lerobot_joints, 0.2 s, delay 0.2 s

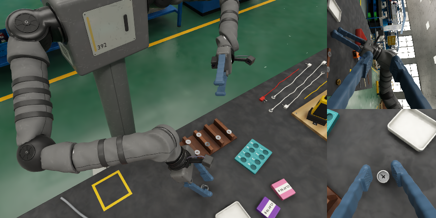R joints 58 27 -67 94 -151 75 0, 642 -18 880, 45 39 -80, 65 -76 0, 36. L joints 21 82 -45 132 -131 -13 100, 470 178 1069, 60 -80 -3, -20 -18 96, 33. Camera 798 -317 1600, -52 41 -75, 61 79 0
{"right_j1.pos": 58.0, "right_j2.pos": 27.2, "right_j3.pos": -66.8, "right_j4.pos": 94.0, "right_j5.pos": -150.9, "right_j6.pos": 75.0, "right_j7.pos": -0.3, "right_grip.pos": 29, "left_j1.pos": 20.8, "left_j2.pos": 82.2, "left_j3.pos": -44.6, "left_j4.pos": 132.2, "left_j5.pos": -130.8, "left_j6.pos": -13.1, "left_j7.pos": 99.7, "left_grip.pos": 26}

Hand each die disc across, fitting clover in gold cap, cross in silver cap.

{"right_j1.pos": 62.7, "right_j2.pos": 32.4, "right_j3.pos": -65.6, "right_j4.pos": 103.3, "right_j5.pos": -148.8, "right_j6.pos": 82.3, "right_j7.pos": 0.8, "right_grip.pos": 29, "left_j1.pos": 20.9, "left_j2.pos": 82.2, "left_j3.pos": -44.7, "left_j4.pos": 132.1, "left_j5.pos": -130.9, "left_j6.pos": -13.1, "left_j7.pos": 99.9, "left_grip.pos": 26}
